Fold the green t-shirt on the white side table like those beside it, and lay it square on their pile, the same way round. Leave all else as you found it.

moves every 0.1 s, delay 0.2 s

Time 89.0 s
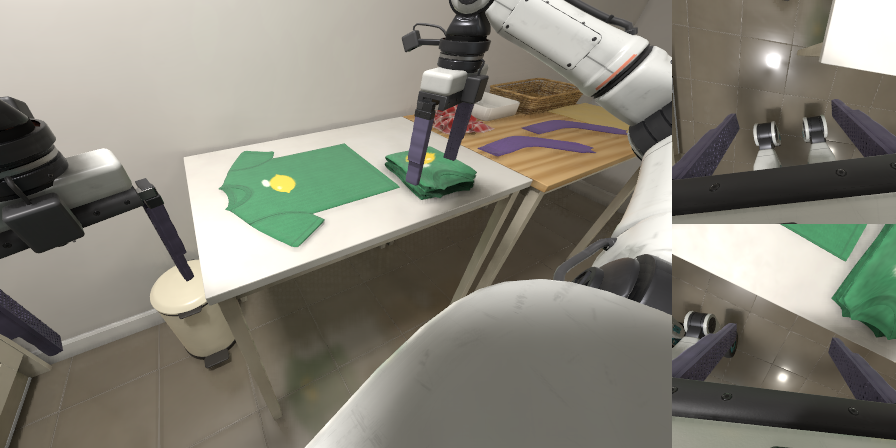C540 R547568364500600500572500570128e599531318 L437575292500600500572500570128e403536231 E456540

hold
E490501
E465505
E432510
E404514
E391516
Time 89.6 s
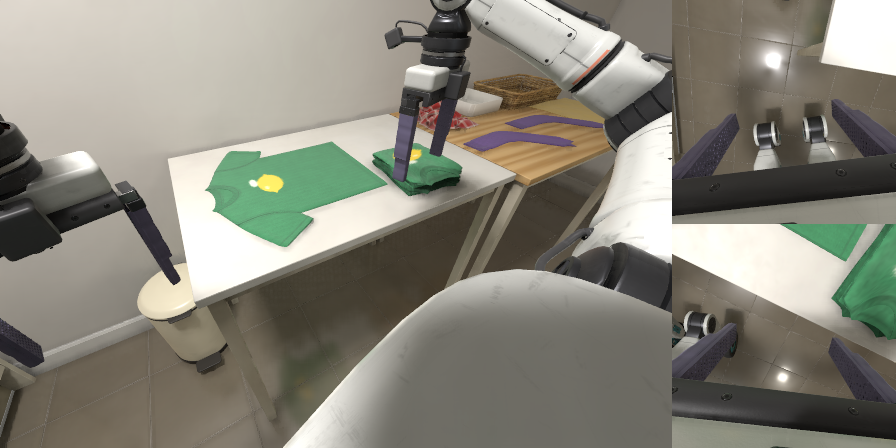C541 R530568369500600500563500578128e586530330 L429575284500600500563500578128e403535219 E449541

E398515
E424511
hold
hold
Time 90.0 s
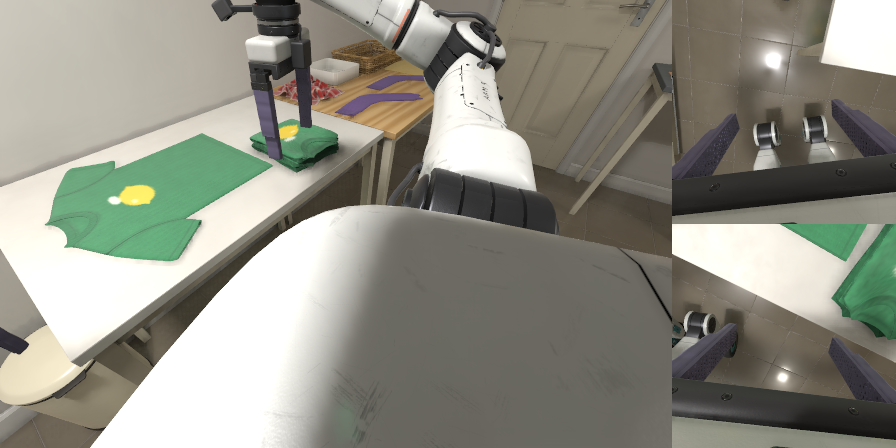C545 R466566369500600500524500597128e534529357 L410573250500600500524500597128e414533180 E424544

hold
hold
hold
hold
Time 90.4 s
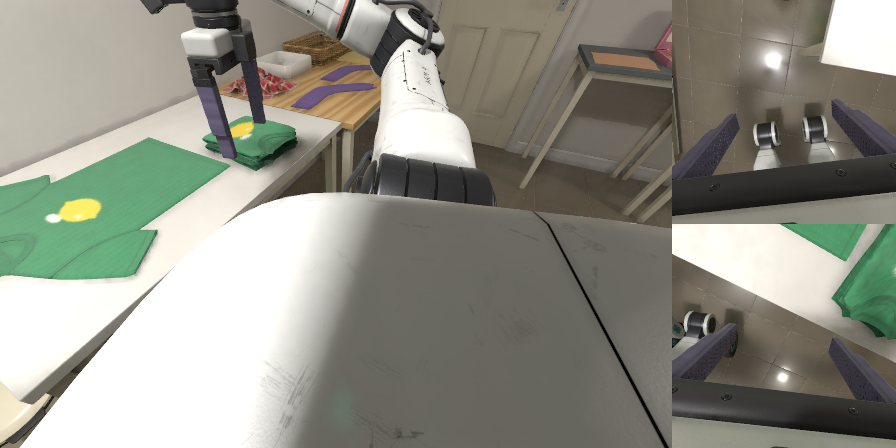C545 R457566366500600500518500598128e525529359 L409573244500600500518500598128e417533174 E420545

hold
R500499500 L500499500
R500494500e500494500 L500494500e500494500
R500487500e500488500 L500487500e500487500
R500481500e500481500 L500481500e500482500
R500477500e500476500 L500477500e500478501
R500474500e500473499 L500474500e500475501
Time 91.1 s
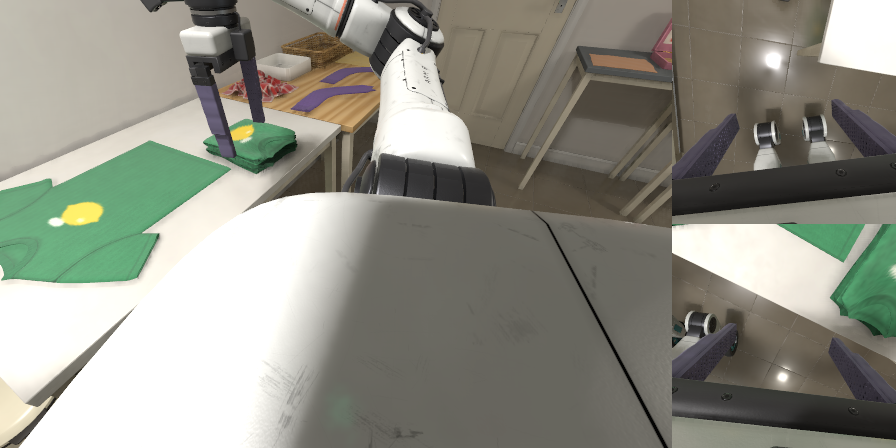C545 R457565366500600500518500598128e525528359 L409572244500600500518500598128e417533174 E420545

R500475500e500475499 L500475500e500476501
R500478500e500478500 L500478500e500479500
R500480500e500480500 L500480500e500479500
R500482500e500482500 L501482500e500481500
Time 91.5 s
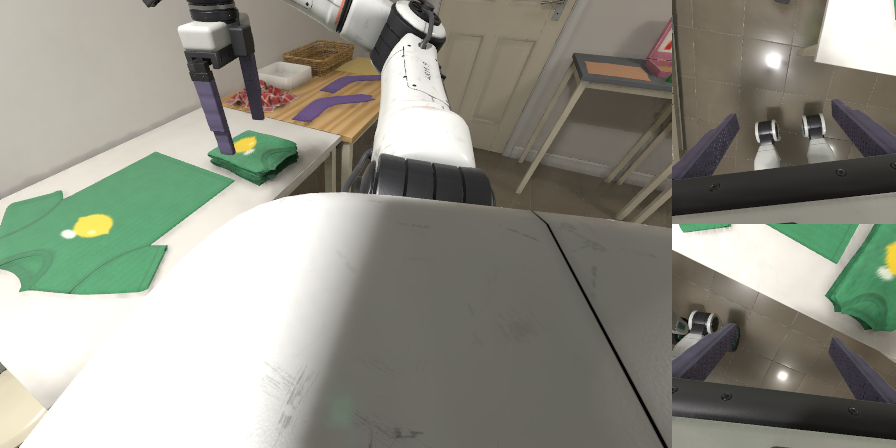C545 R457564366500600500518500598128e525527359 L408571244500600500518500598128e417532175 E420545

R500482500e500482500 L500482500e500482500
R500481500e500481500 L500481500e500482500
R500481500e500481500 L500481500e500481500
R500482500e500482500 L500482500e500481500
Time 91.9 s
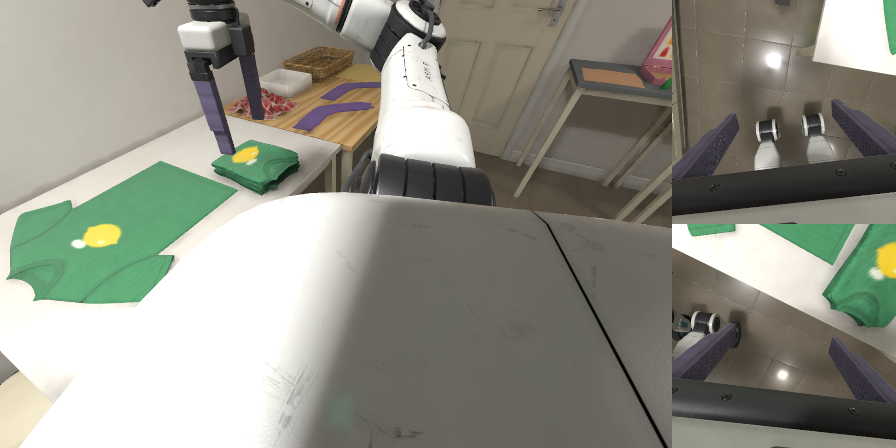C545 R457564366500600500518500598128e525526359 L409571244500600500518500598128e417532175 E420545

R500483500e500483500 L500483500e500482500
R500484500e500484500 L500484500e500484500
R500485500e500485500 L500485500e500485500
R500488500e500489501 L500488500e499487499
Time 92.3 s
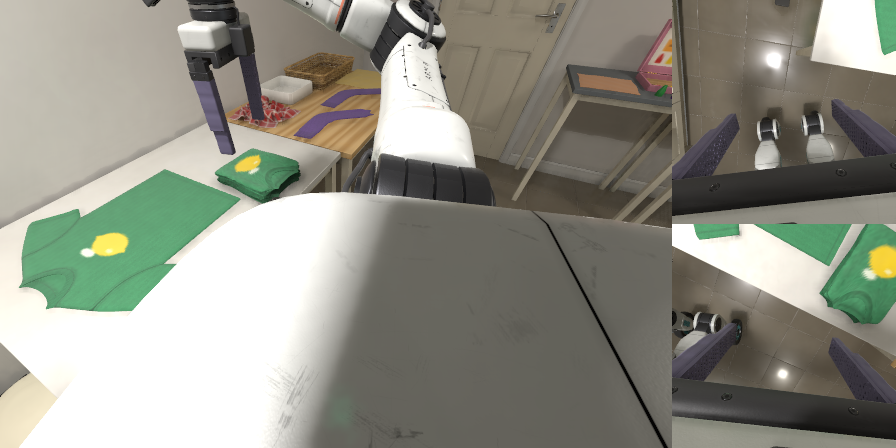C545 R457564366500600500518500598128e525526359 L409571244500600500518500598128e417532175 E420545

Le499492500
hold
hold
hold
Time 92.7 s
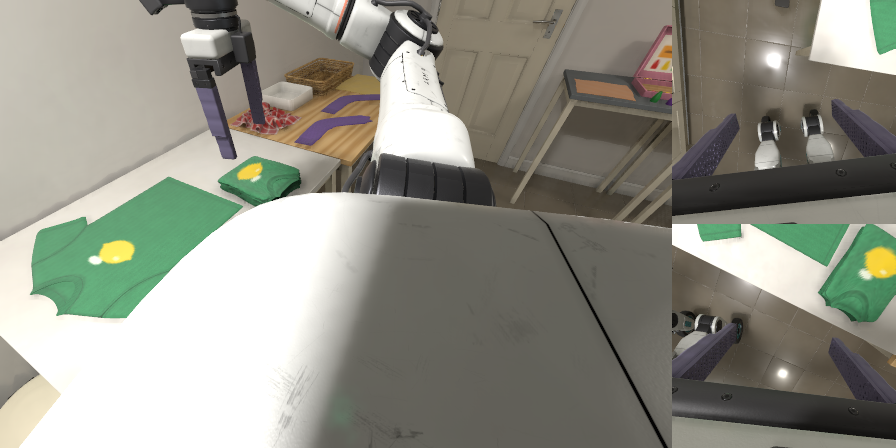C545 R457567366500600500518500598128e525530359 L409574244500600500518500598128e417534174 E420545

hold
hold
B500500496
B500500488
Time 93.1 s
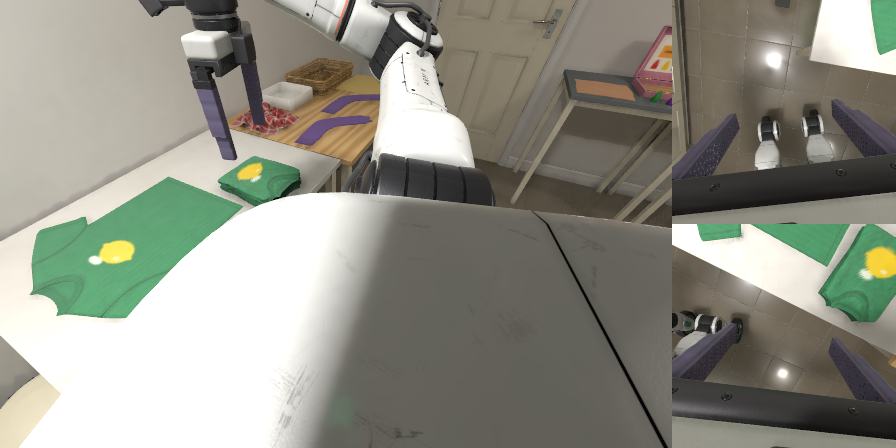C545 R457567366500600500518500598128e525529359 L409574244500600500518500598128e417534174 E420545

B500500480
R501500501 B500500472
B500500464
L500500501 B500500456
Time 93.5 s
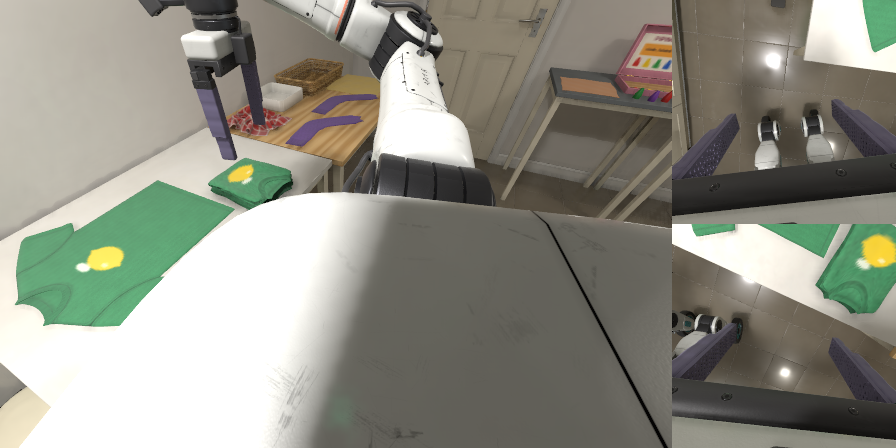C545 R457567366500600500518500598128e525530359 L409574244500600500518500598128e417534174 E420545

R501500500 B500500449
B500500443
B500500437
B500500432
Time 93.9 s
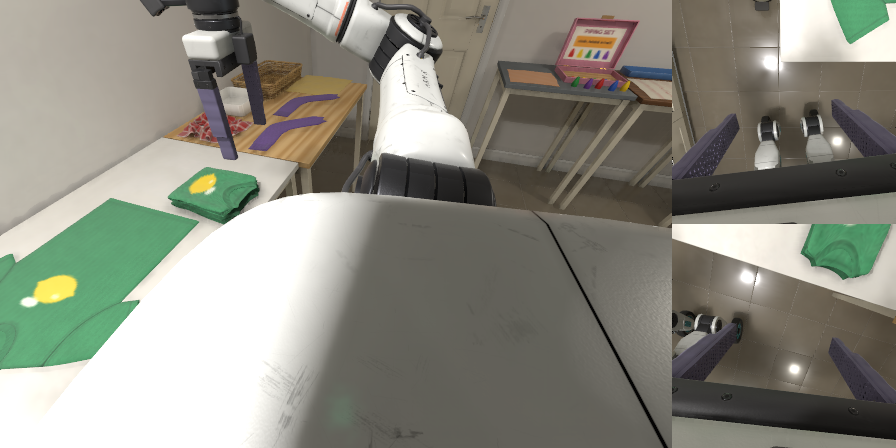C545 R457567366500600500518500598128e525530359 L409574244500600500518500598128e417534175 E420545

R501500501 B500500428
B500500424
L501499501 B500500421
B500500419
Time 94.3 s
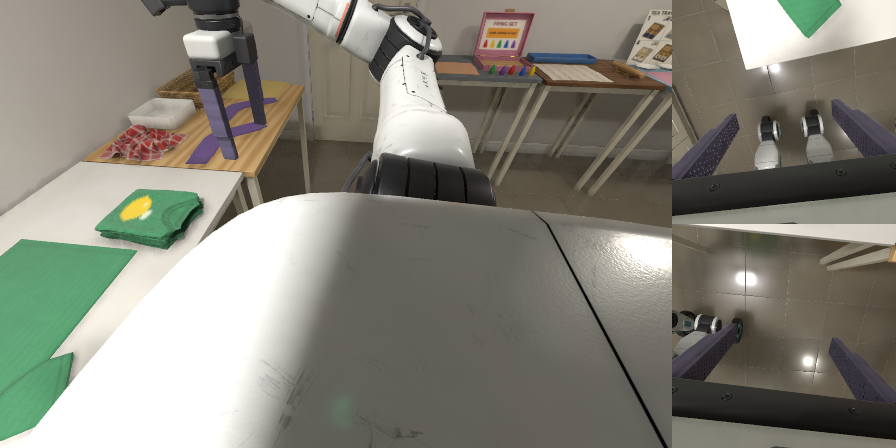C545 R457567367500600500518500598128e525531359 L409574244500600500518500598128e417534175 E420545

B500500418
B500500418
B500500419
B500500420
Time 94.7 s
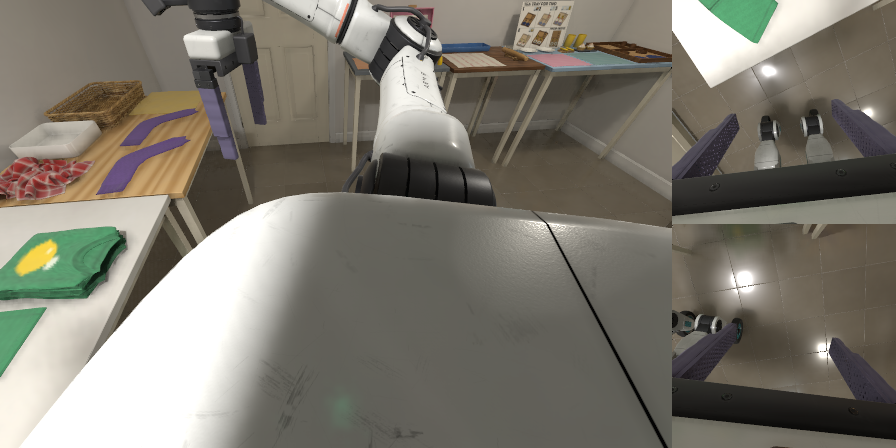C545 R457567367500600500518500598128e525531359 L409574244500600500518500598128e417534175 E420545

B500500422
B500500426
B500500430
B500500434
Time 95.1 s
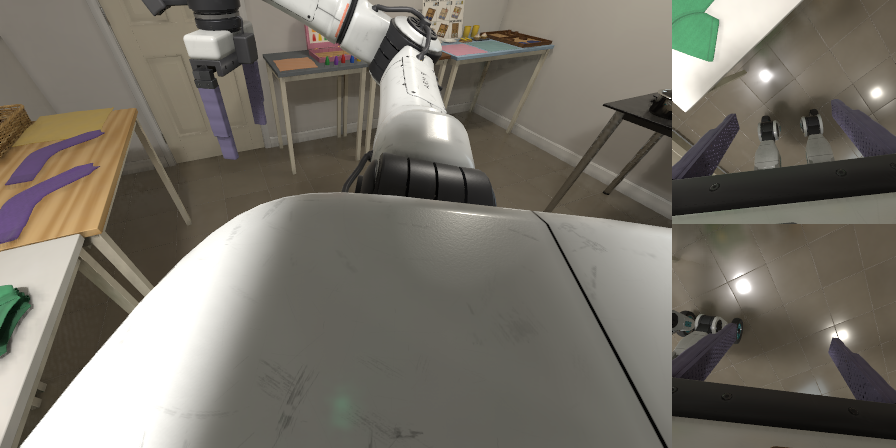C545 R457567367500600500518500598128e525531359 L409574244500600500518500598128e417534175 E420545

B500500439
R500500499 L500500499 B500500446
B500500453
B500500459
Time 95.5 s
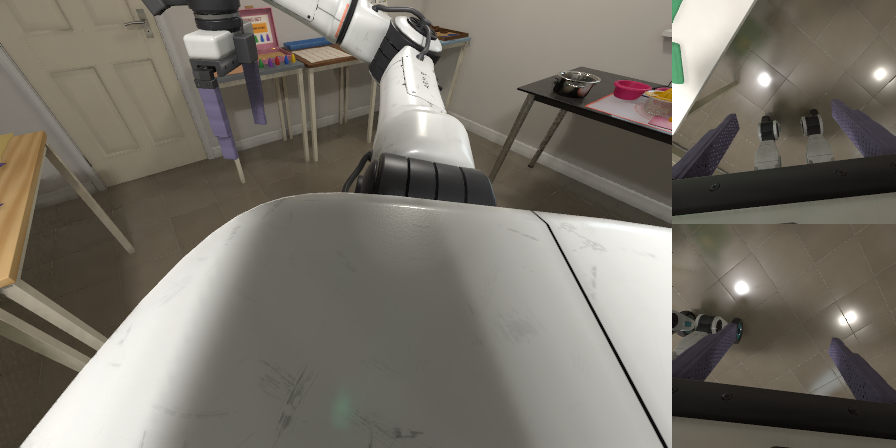C545 R457567366500600500518500598128e525531359 L409574244500600500518500598128e417534175 E420545

R499500500 B500500467
B500500475
L499500499 B500500483
R499499499 B500500491
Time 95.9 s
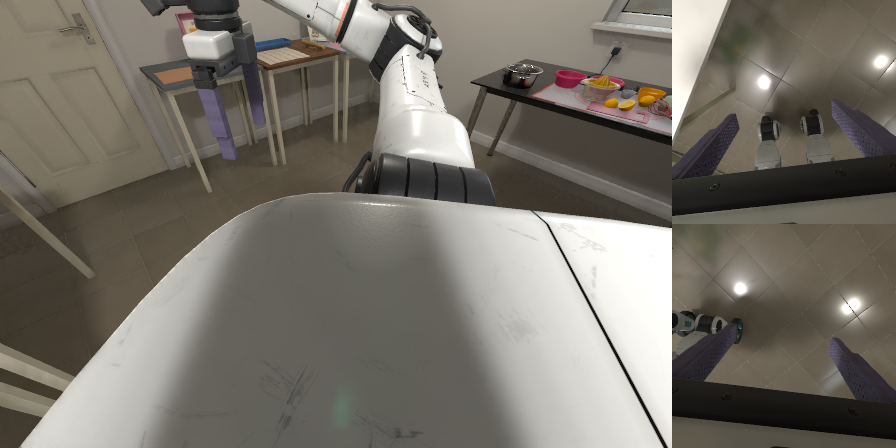C545 R457567366500600500518500598128e525530359 L409574244500600500518500598128e417534175 E420545

B503500498
B512500500
B524500500
B536500500
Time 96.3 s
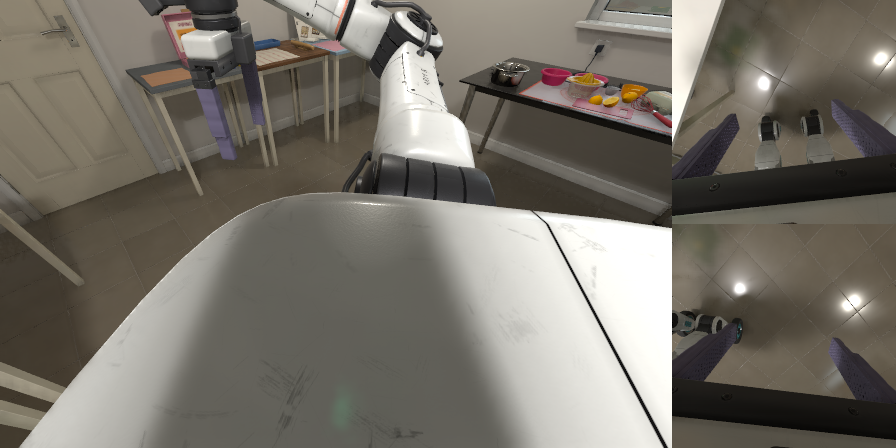C545 R456566366500600500518500598128e524529359 L408573244500600500518500598128e416534175 E420545

B545500500
B553500499
B560500499
L499501500 B564500499
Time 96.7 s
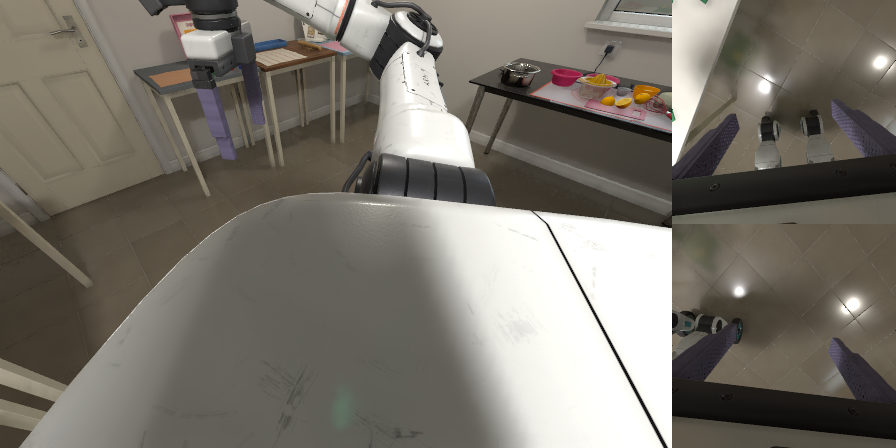C545 R457566366500600500518500598128e525529359 L409573244500600500518500598128e416534175 E420545

B565500499
B564500499
B561500499
B555500499
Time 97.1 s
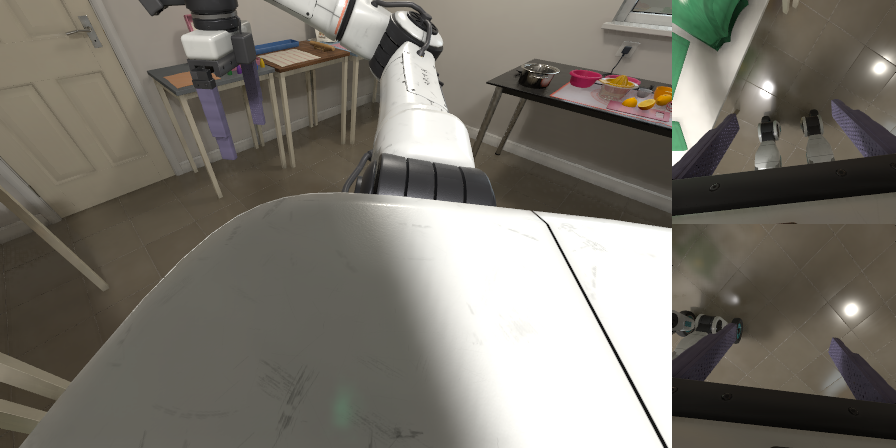C545 R457567366500600500518500598128e525529359 L409574244500600500518500598128e417534174 E420545

B548500499
B540500500
B530500500
B518500500
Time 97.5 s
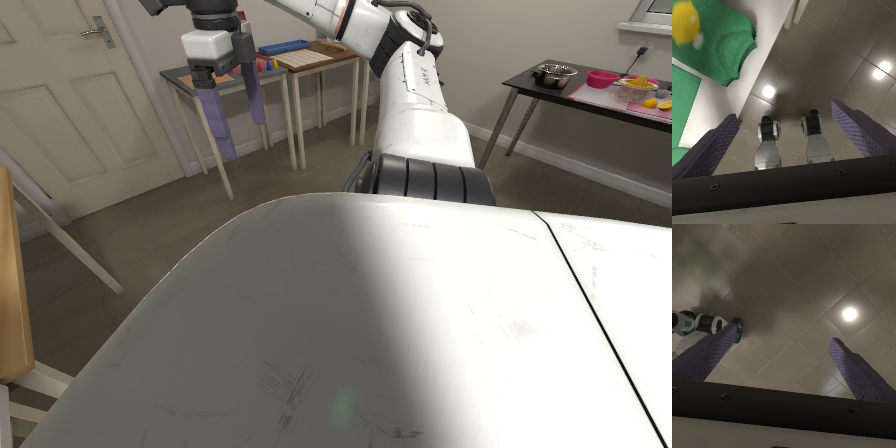C545 R457567366500600500518500598128e525529359 L409574244500600500518500598128e417534174 E420545

hold
B500500505
B499500514
B500500524
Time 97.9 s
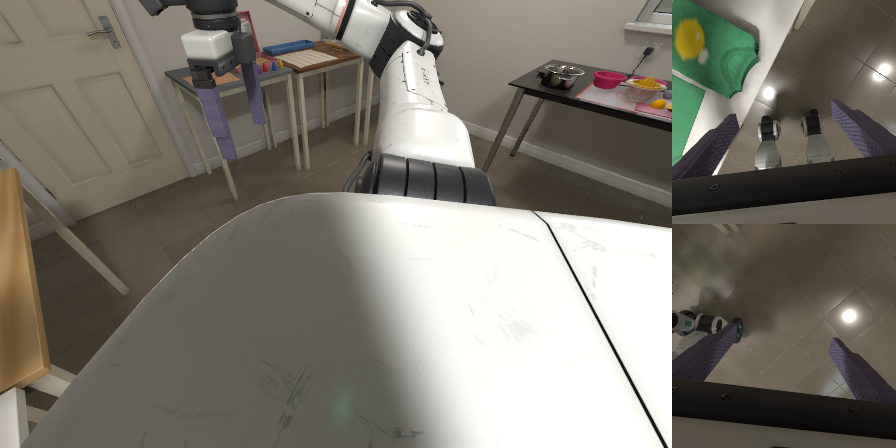C545 R457567366500600500518500598128e525529359 L409574244500600500518500598128e416534174 E420545

R498501500 B500500534
R499500499 L500500499 B501500542
B501500550
R499500500 B500500557
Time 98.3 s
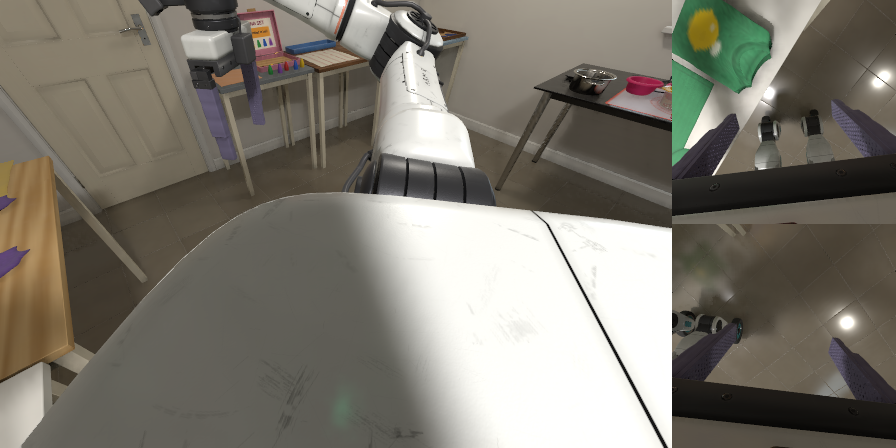C545 R456567366500600500518500598128e525529359 L409574244500600500518500598128e416534174 E420545

R499500500 L499500499 B500500564
B500500569
R499500499 L500500499 B500500573
B500500577
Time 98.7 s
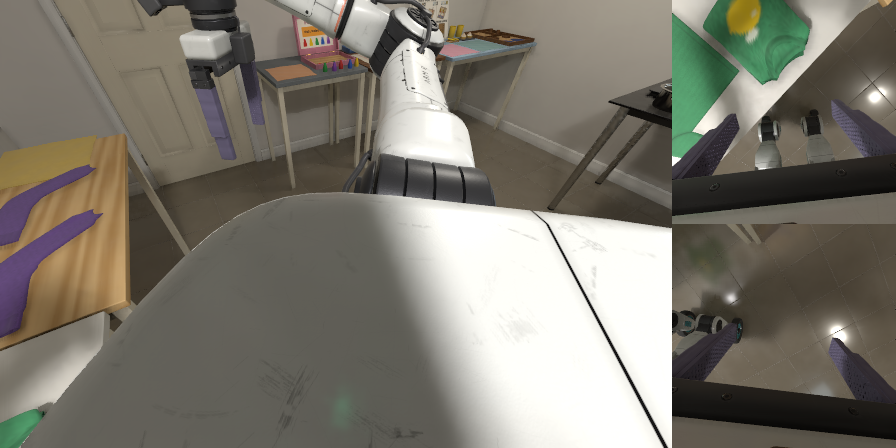C545 R456567366500600500518500598128e525528359 L408574243500600500518500598128e416534174 E420545

B500500580
B500500581
B500500580
B500500579
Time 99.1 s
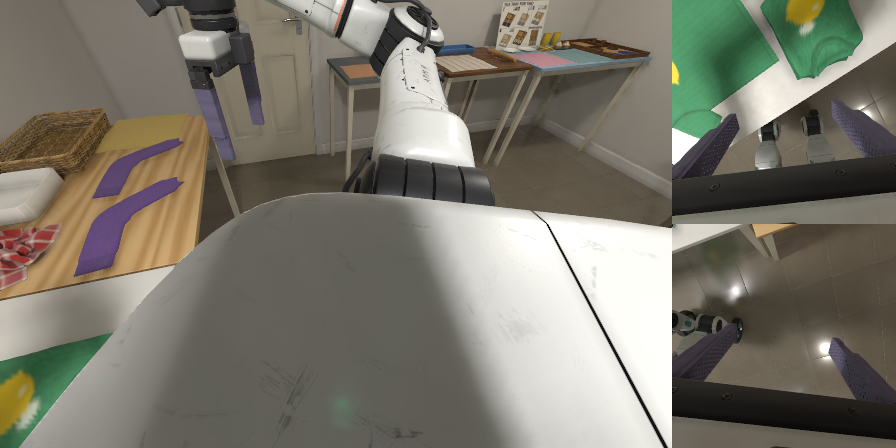C545 R456567366500600500518500598128e525528359 L409574243500600500518500598128e417534174 E420545

B500500577
B500500574
B500500570
B500500564
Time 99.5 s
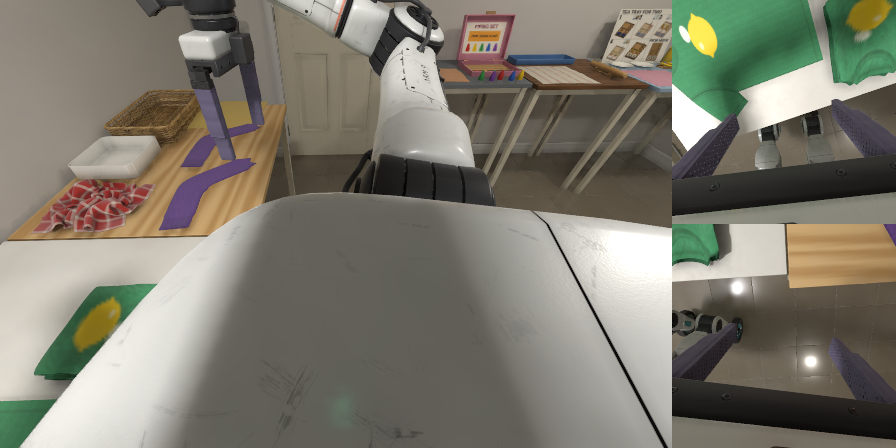C545 R456567366501600500518500598128e525528359 L409574243500600500518500598128e417534174 E420545

B500500558
B500500550
R501500501 L500500501 B500500542
B500500534
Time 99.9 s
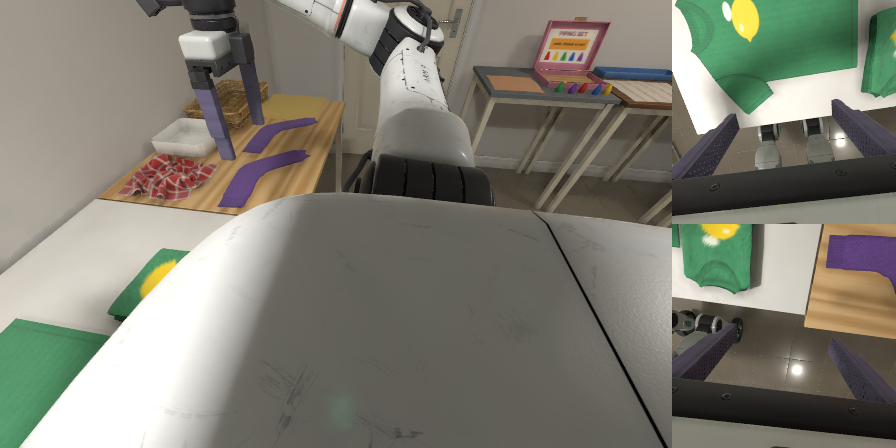C545 R456567366501600500518500598128e525528359 L409574243500600500518500598128e417534174 E420545

B500500525
B500500516
R501500501 L501500501
hold
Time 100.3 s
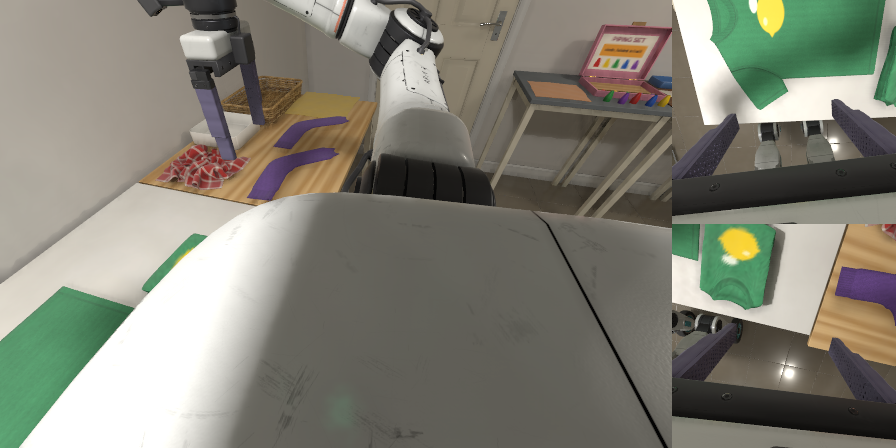C545 R456567366500600500518500598128e525529359 L409574244500600500518500598128e417534174 E420545

hold
hold
hold
E506500
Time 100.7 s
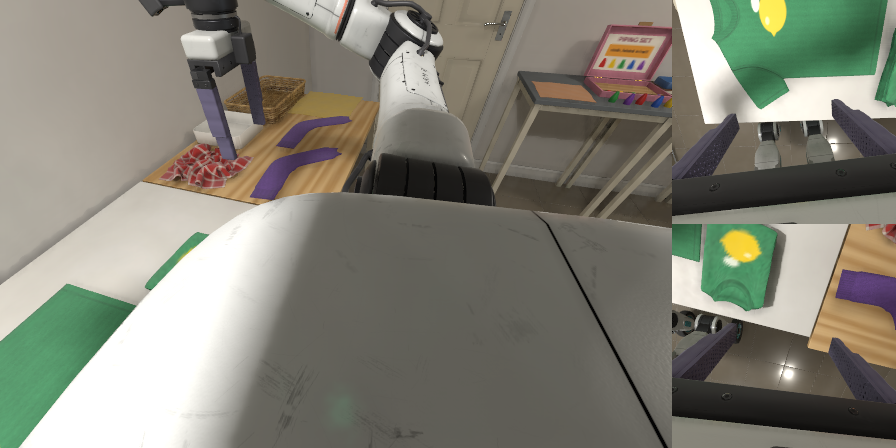C545 R457567366500600500518500598128e525529359 L409574244500600500518500598128e417534174 E420545

E527501
E558502
E591503
E620504
E639504
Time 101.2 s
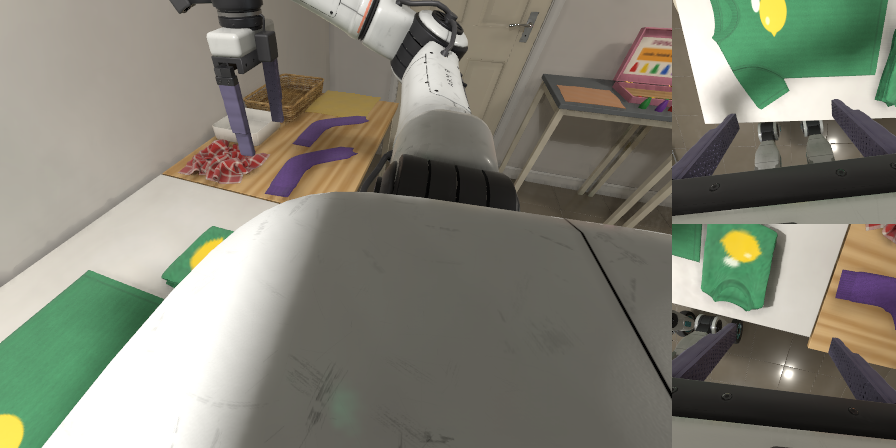C546 R477567371500600500532500595128e544529354 L412574257500600500532500595128e410534187 E428545

E647504
E643504
E627504
E601503
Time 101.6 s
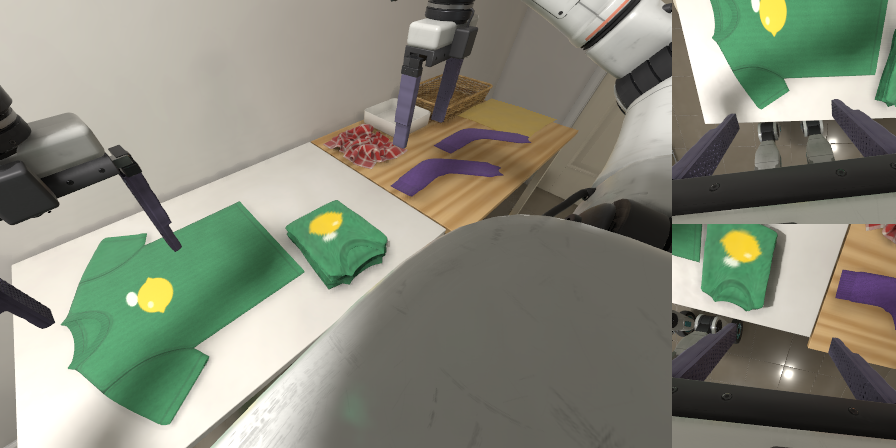C547 R563566358500600500579500561128e609529307 L445573300500600500579500561128e404534243 E462546

E566502
hold
hold
hold
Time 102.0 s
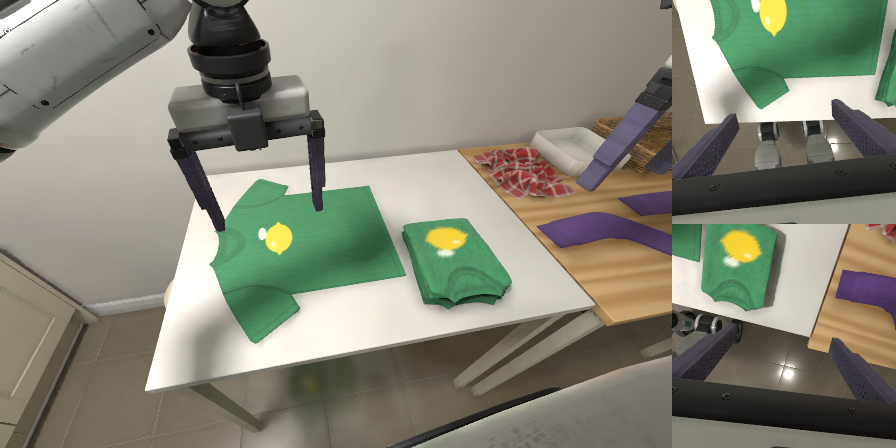C547 R612566321500600500597500523128e633528255 L481573315500600500597500523128e420533280 E486547

hold
hold
hold
R499501500500500500497 L500501500500501500497
R495504502500497500500 L498503501500503500500
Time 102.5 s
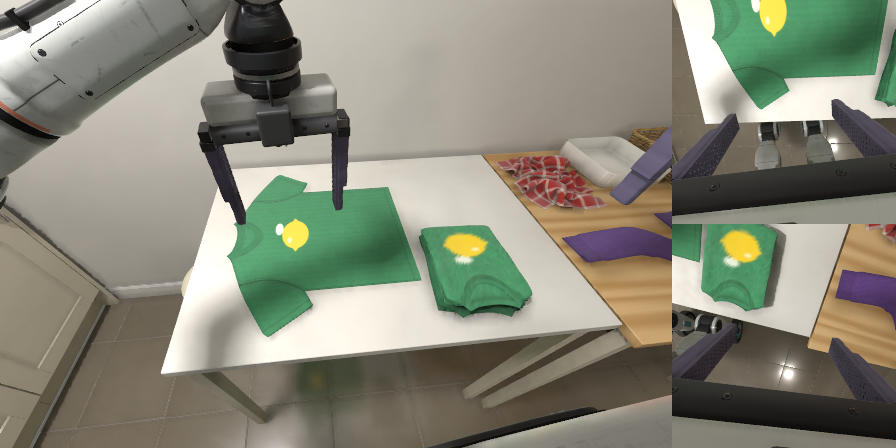C547 R615566318500600500598500520128e634528251 L483573316500600500598500520128e422533283 E488547

R491507504500494500494 L495506503500506500494e494497498
R487509505500493500500 L493508504500508500500e491494497
R485510505500492500496 L492509504500510500490e490491496
R485511505500491500500 L492510504500511500500e490493496
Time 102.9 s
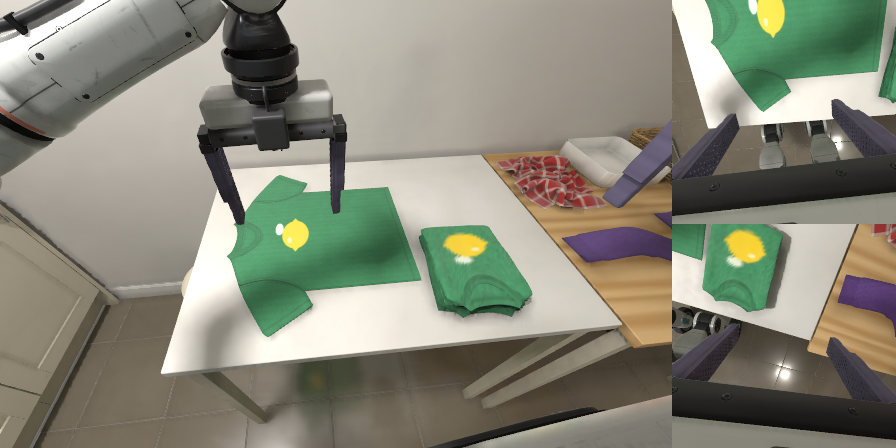C548 R611569319500600500596500527122e633526252 L481575317500600500599500513128e420532282 E488547

R483513506500490501496 L491510505500511500485e491493496
R482513507500490501500 L491511505500512500500e491494496
R481514507500489500495 L489512505500512500493e491494496
R480514508501489500500 L489513505500513500500e492499497
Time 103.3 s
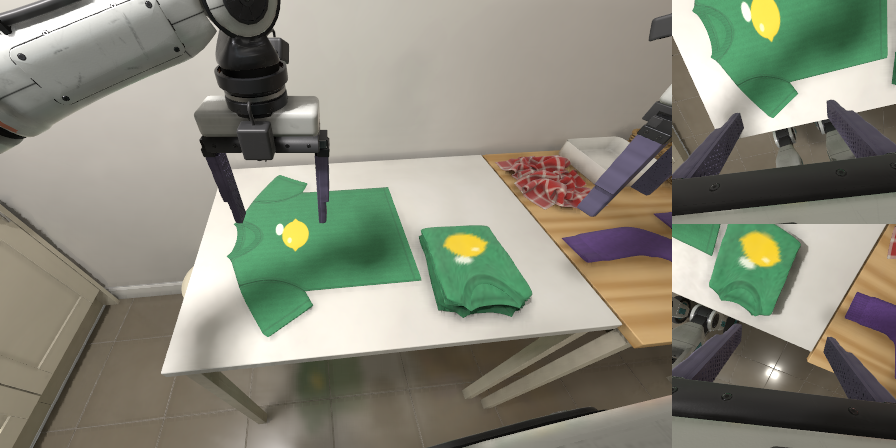C547 R604574322500600499591500541114e632521254 L478580319500600500600500495113e416529280 E488547

R479515508501488501494 L489513506500514500495e493505498
R478516508500487501500 L489514506500514500500e491508497
R477517508500487500495 L488515506500515500494
R476517509501487500500 L487515506500515500500
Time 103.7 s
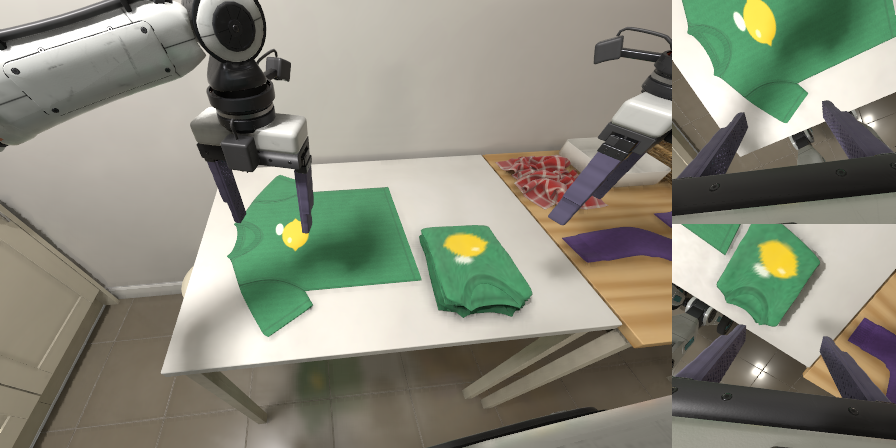C547 R595581325500600499582500557103e628516258 L473585321500600500597500475104e412530279 E488547

R477517509501487501494 L488515507500515500494
R477517509500487501500 L488515507500516500500
R476517509500486501494 L487516507500516500495
R476517509501486501500 L487516507501516500500
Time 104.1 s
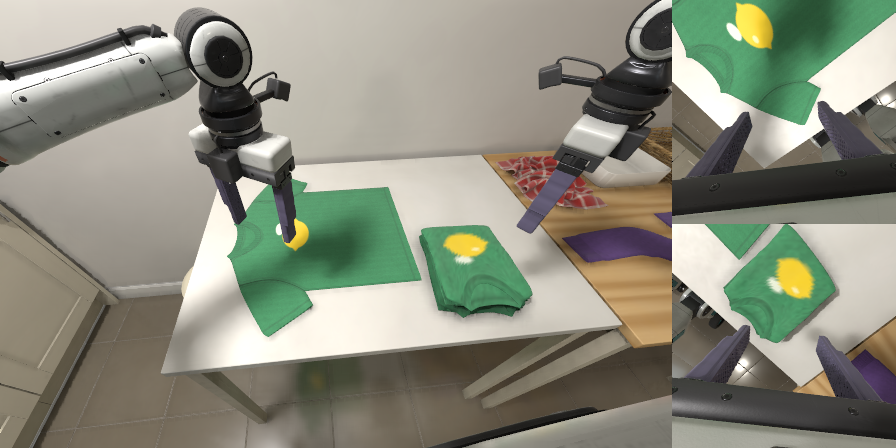C547 R584588329500600499569500572092e623511266 L467592324500600500588500452092e409534278 E488547

R476517509501487501495 L487515506501516500494
R475518509501487500500 L487515506500516500500
R475518509500486500494 L487515507500516500494
R476517509500486501500 L487516507500516500500
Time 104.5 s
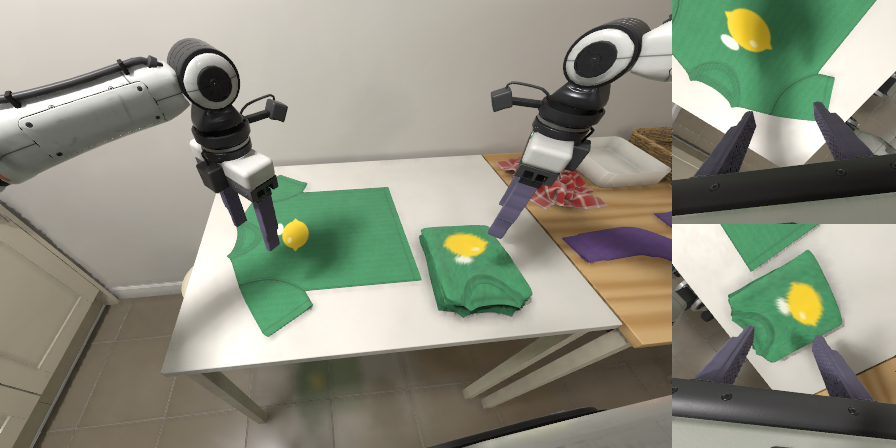C547 R574596333501600500553500585081e616508275 L462599327500600500574500432081e406538277 E488547

R477517509501486501495 L488515507500516500495
R477517509501487501500 L488514506500515500500
R477517509500487500495 L488515506500515500495
R478516508500488500500 L488514506501514500500e496503498
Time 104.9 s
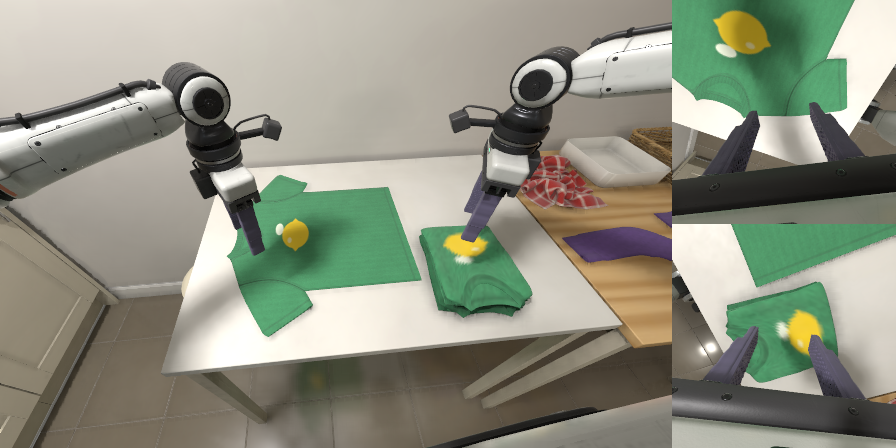C547 R563604337500600500534500594070e608508284 L456606330500600500555499417070e404542276 E488547

R479515508501488501495 L489514506501514500496e496501498
R480515507501488501500 L490513506500514500500e499505499
R481514507500489500496 L490512506500513500496e499507499
R481513507500490500500 L490511505500512500500e498505498
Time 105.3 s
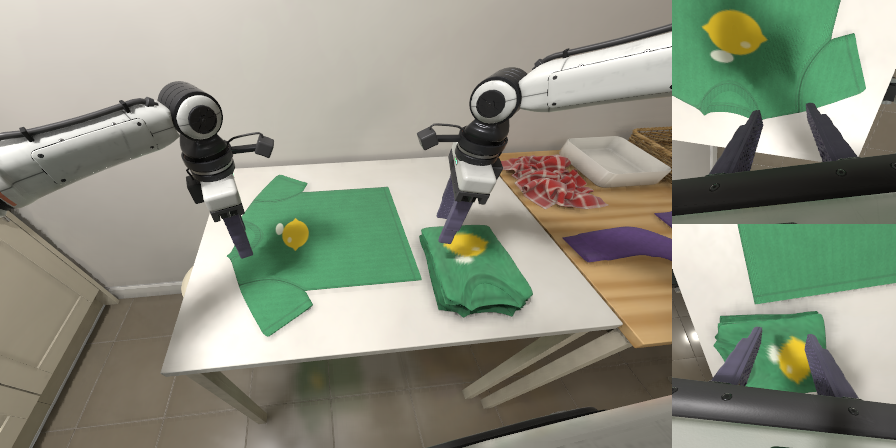C547 R554611340500600500516500599060e600510291 L451612333500600500536500407061e403544275 E488547

R483513506500490501497 L490512504500511500496e498503499
R484511507501491501500 L492510505501510500500e498502499
R486511505501492500497 L493509504501510500500e499504500
R486509505501493500500 L493508503500509500500e500503500
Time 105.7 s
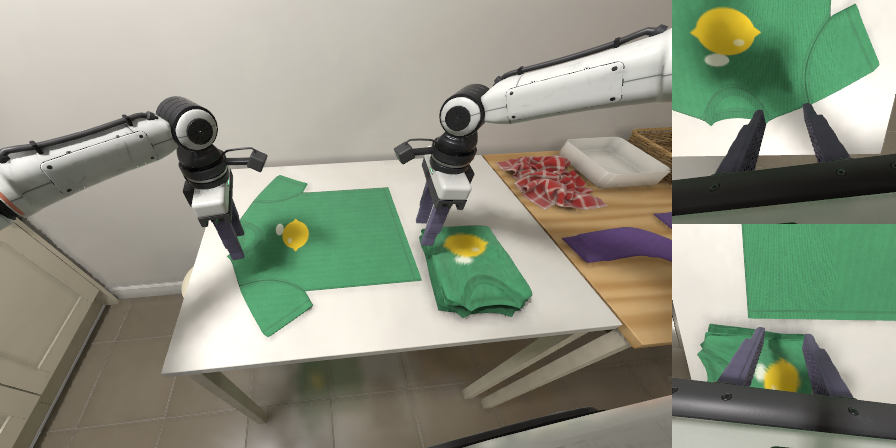C547 R547616343500600499501501600053e594513297 L447616335500600500519500402053e402545275 E488547

R489508504500493500500 L494507503500507500500e500505499
R494505503 L497504502500504500500e500504499
L499502501500501500503e500501500
hold
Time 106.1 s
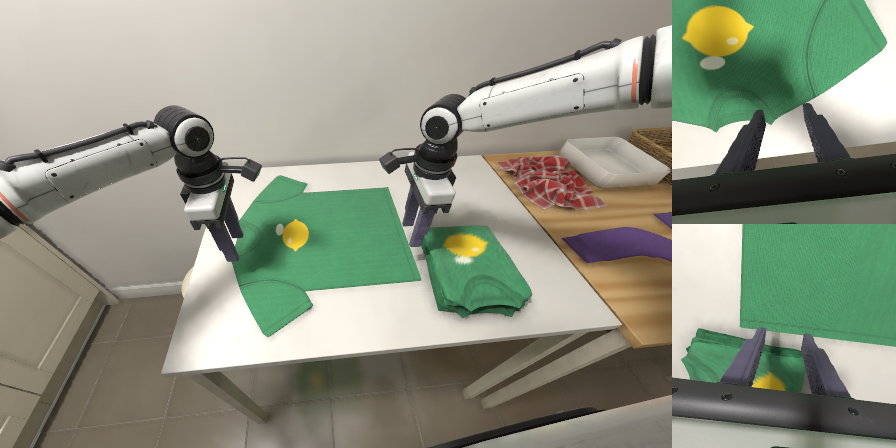C548 R542620345500600499491501600050e589516300 L445620336500600500509500400053e403548274 E488547

L500499500
L500499500500500501494
hold
hold
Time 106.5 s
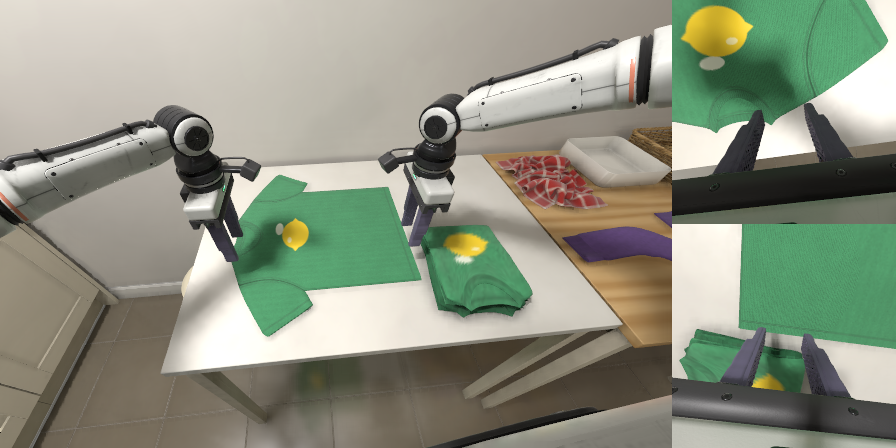C547 R542619345500600500491500600050e589516300 L445619336500600500509500400056e403547275 E488547

L500500500500500500505
hold
hold
R509496499
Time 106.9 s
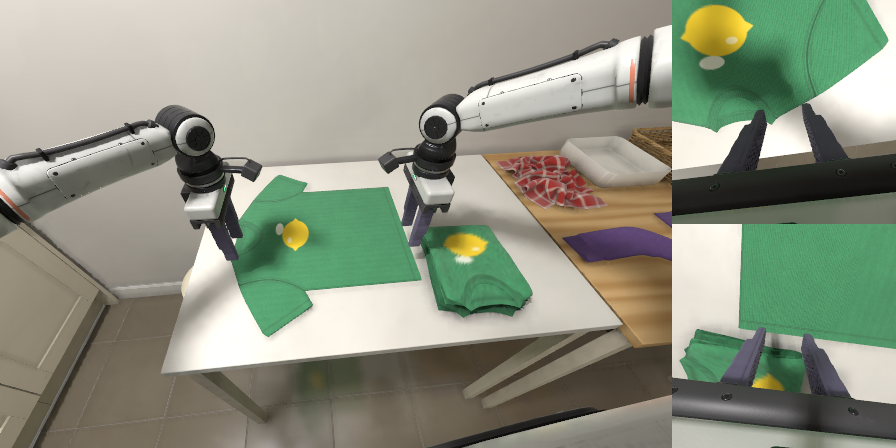C547 R542619345500600500492500600050e589516300 L445619336500600500509500400050e403547275 E488547

R520491498
R527487497
R531484496
R535483496
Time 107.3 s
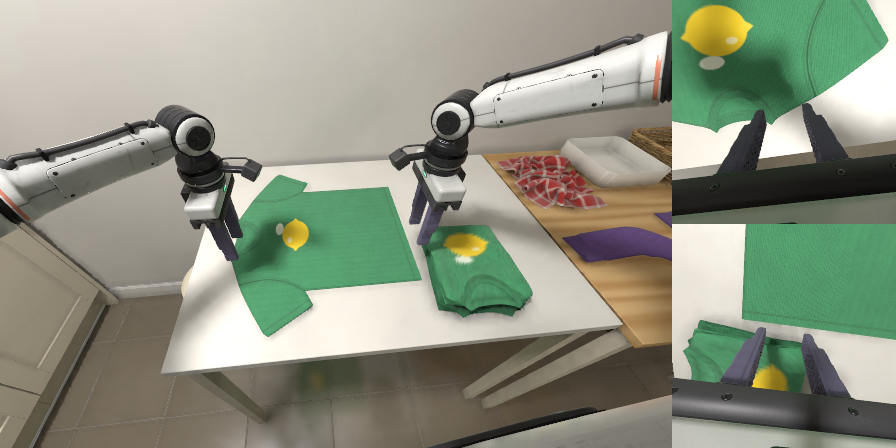C547 R549616344500600500492500600050e596514296 L445619336500600500509500400051e403547275 E488547

R538482496
R540481495
R541480495
R541480495
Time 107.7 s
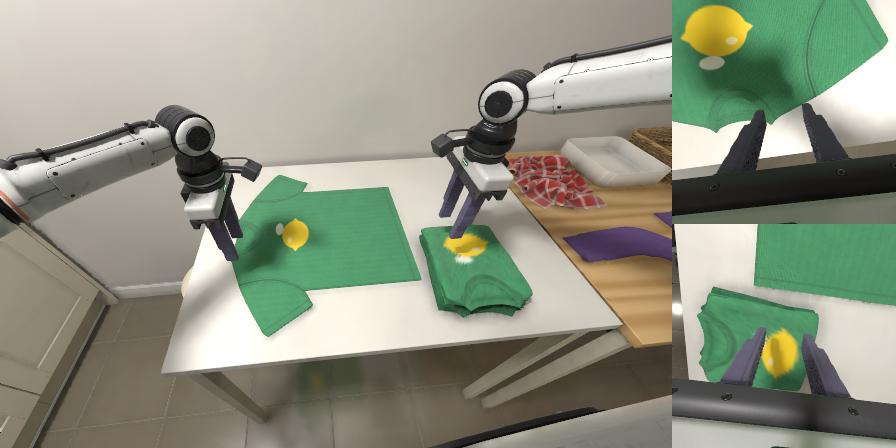C547 R565608342500600500492500600050e608513286 L445619336500600500509500400051e403547275 E488547

R541480495
R540480495
R539481496
R536482496
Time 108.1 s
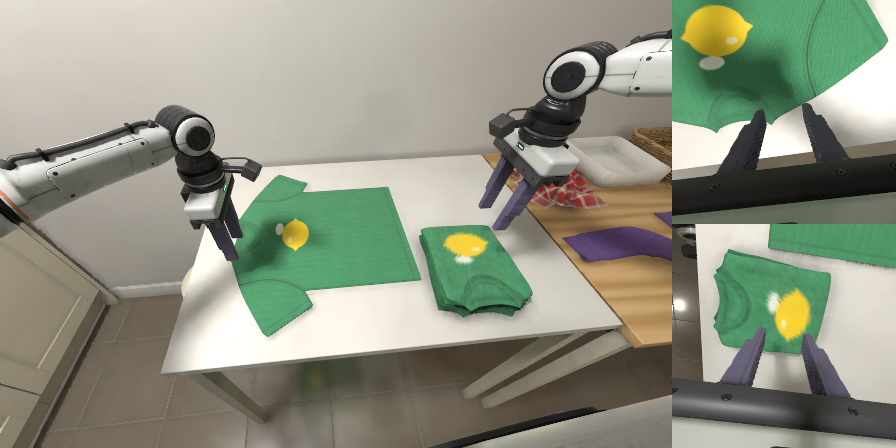C547 R583599340500600500491500600050e619514276 L445619336500600500509500400051e403547275 E488547

R533484496
R528487497
R523489498
R513494499
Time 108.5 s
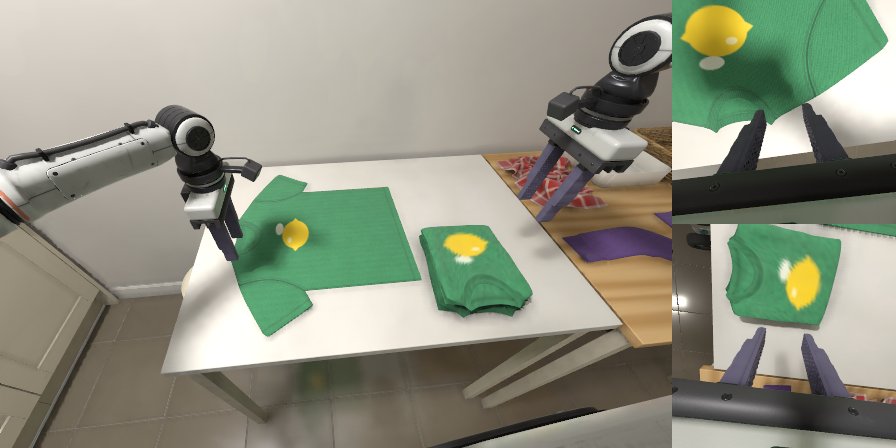C547 R597592338499600500491500600050e624517268 L445619336500600500509500400051e403547275 E488547

R505498499
hold
hold
hold
hold
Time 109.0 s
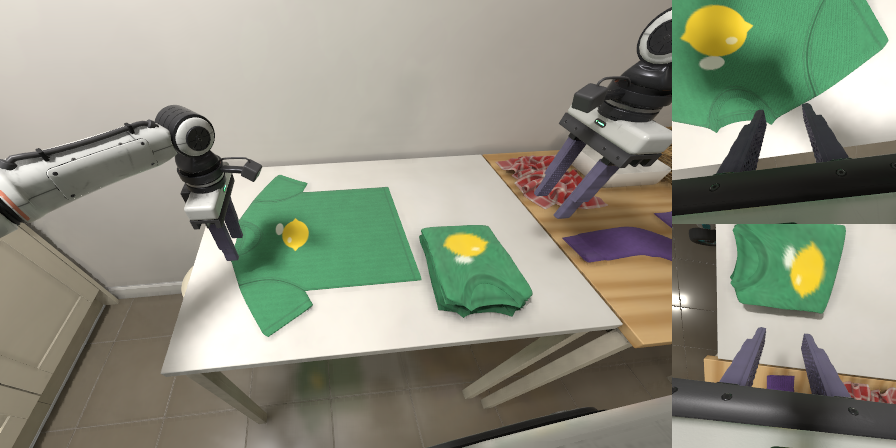C547 R601590338500600500492500600050e625518267 L445619336500600500509500400051e403547275 E488547

R502500499500501500500
R505501498500502501500
R508501497500503501500
R510502496501504501500e505503492
R512503495501506501500e506503490
